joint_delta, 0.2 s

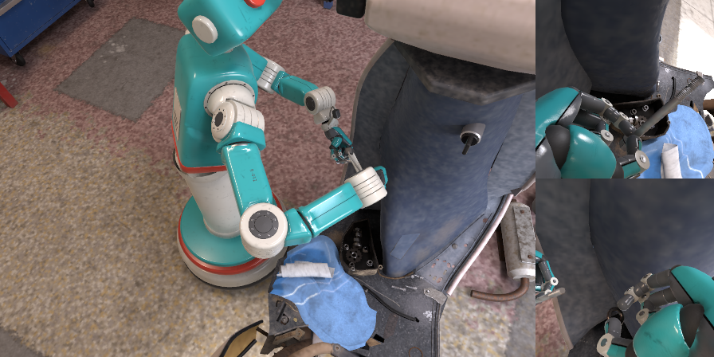R joints -26 76 41 114 107 -56 17, 335 -242 588, -21 59 -78, 98 8 -20, 4, tips 11 20 72, 12 39 73, 4 29 43, -6 28 38, -14 27 35. L joints 53 8 -62 100 50 -54 88, 316 -160 534, -48 -81 -33, -80 26 54, 0, tips 11 -24 72, 12 -34 73, 4 -29 43, -6 -28 38, -14 -28 35. Torso joints 7. Camera 71 -689 1342, 7 56 -83, 96 -28 -11

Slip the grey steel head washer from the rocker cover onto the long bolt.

R503522481545504540594496t499507497i502494497m500500501r500500500l500500500 L499500500502495503498501t500495498i501505497m500500500r500500500l500500500
